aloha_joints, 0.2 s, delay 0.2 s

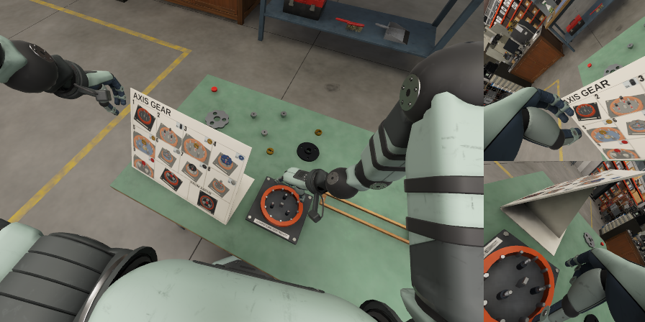R joints 121 -9 -6 123 -42 22 -63, 395 -73 101, 1 0 -100, 50 87 0, 60, tips 13 -11 103, 13 87 105, 5 36 63, -8 34 55. L joints 167 79 42 125 83 4 -39, 419 382 337, 0 0 -100, -99 -17 0, 18, tips 12 -23 105, 20 -54 105, 5 -54 105, -8 -34 55. Torso joints 801. Base. Head 12 60. Camera 119 16 717, 49 10 -87, 21 -98 0
[2.911, 1.379, 0.729, 2.181, 1.446, 0.062, -0.682, 0.22, 0.012, -0.023, 0.105, 0.020, -0.054, 0.105, 0.005, -0.054, 0.105, -0.008, -0.034, 0.055, 2.110, -0.161, -0.096, 2.147, -0.731, 0.387, -1.092, 0.74, 0.013, -0.011, 0.103, 0.013, 0.087, 0.105, 0.005, 0.036, 0.063, -0.008, 0.034, 0.055, 0.801, 0.000, 0.000, 0.000, 0.209, 1.048]

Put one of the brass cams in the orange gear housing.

[2.910, 1.376, 0.729, 2.179, 1.444, 0.062, -0.682, 0.23, 0.012, -0.023, 0.105, 0.020, -0.055, 0.105, 0.005, -0.054, 0.105, -0.008, -0.034, 0.055, 2.098, -0.166, -0.071, 1.992, -0.688, 0.264, -1.021, 0.56, 0.013, 0.002, 0.104, 0.013, 0.078, 0.105, 0.005, 0.036, 0.062, -0.008, 0.034, 0.055, 0.800, 0.000, 0.000, 0.000, 0.207, 1.048]
